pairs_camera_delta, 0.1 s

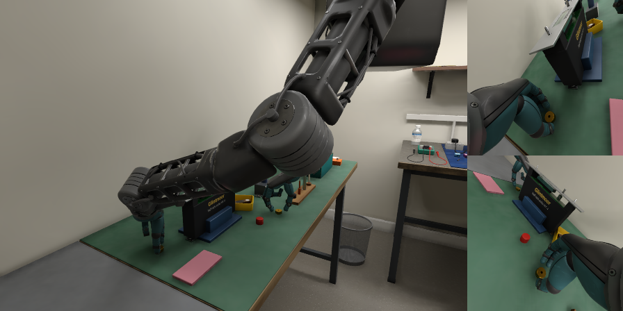R 154 176 958, 1 97 24, -99 -3 14, 32, tips 15 23 124, 24 70 125, 7 70 125, -10 40 66. L -202 236 747, 2 97 24, 21 23 -95, 31, tips 15 -23 124, 23 -70 125, 6 -69 125, -10 -40 66. Base. Camera 432, -1 -97 -24

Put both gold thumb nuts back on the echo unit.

R: position x=+0 y=+8 z=+2 rotation rx=-0.1 ry=+0.0 rz=+0.0 grip=-7 thumb thumb_x=+0 thumb_y=+3 thumb_z=+0 index index_x=+0 index_y=-4 index_z=+0 middle middle_x=+0 middle_y=-4 middle_z=+0 ring ring_x=+0 ring_y=+0 ring_z=+0 | L: position x=+0 y=+8 z=+2 rotation rx=+0.0 ry=+0.0 rz=+0.1 grip=-8 thumb thumb_x=+1 thumb_y=-3 thumb_z=+0 index index_x=+0 index_y=+4 index_z=+0 middle middle_x=+0 middle_y=+5 middle_z=+0 ring ring_x=+0 ring_y=+0 ring_z=+0
